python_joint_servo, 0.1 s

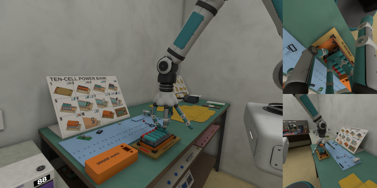R joints 3 15 131 0 34 -86, 447 -21 76, 0 0 -100, 14 99 0, 26, tips 0 -21 146, 107 -35 134, 12 17 146, -13 16 146, -112 -37 130. Torso joints 647. Base. Camera 221 526 305, 53 -83 -16, -84 -54 3
arm.servo_j([0.058, 0.270, 2.287, 0.007, 0.588, -1.498])
arm.gripper.move(0.026)
arm.move_thumb(0.000, -0.021, 0.146)
arm.move_index(0.107, -0.035, 0.134)
arm.move_middle(0.012, 0.017, 0.146)
arm.move_ring(-0.013, 0.016, 0.146)
arm.move_little(-0.112, -0.037, 0.130)
torso.move(0.647)
base.move(0.000, 0.000, 0.000)

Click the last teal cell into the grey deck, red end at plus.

arm.servo_j([0.058, 0.293, 2.290, 0.009, 0.562, -1.500])
arm.move_index(0.112, -0.037, 0.130)
arm.move_middle(0.012, 0.018, 0.147)
arm.move_ring(-0.013, 0.017, 0.147)
arm.move_little(-0.112, -0.036, 0.130)
